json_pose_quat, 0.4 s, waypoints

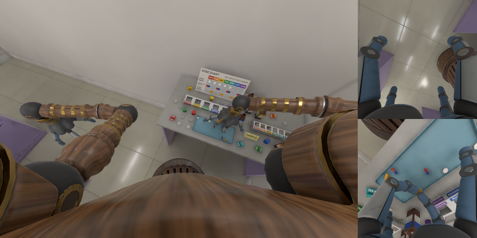R 415 -344 49, 0 0 -100, 93 -36 0, 5, tips 0 -10 162, 132 0 168, 0 15 162, -132 0 168. L 437 651 71, 0 0 -100, 69 -73 0, 195, tips 0 110 179, 110 0 179, 0 -110 179, -110 0 179. Camera 99 -5 841, 44 -3 -90, -8 -100 0
{"right": {"position": [0.415, -0.344, 0.049], "rotation": [0.001, -0.826, -0.564, 0.001], "gripper": 0.005, "thumb": [0.000, -0.010, 0.162], "index": [0.132, 0.000, 0.168], "middle": [0.000, 0.015, 0.162], "ring": [-0.132, 0.000, 0.168]}, "left": {"position": [0.437, 0.651, 0.071], "rotation": [0.002, -0.929, -0.370, -0.001], "gripper": 0.195, "thumb": [0.000, 0.110, 0.179], "index": [0.110, 0.000, 0.179], "middle": [0.000, -0.110, 0.179], "ring": [-0.110, 0.000, 0.179]}}

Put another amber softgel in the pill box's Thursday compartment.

{"right": {"position": [0.375, -0.487, 0.091], "rotation": [0.005, -0.800, -0.600, 0.002], "gripper": 0.002, "thumb": [0.000, -0.009, 0.162], "middle": [0.000, 0.013, 0.161]}, "left": {"position": [0.437, 0.651, 0.072]}}
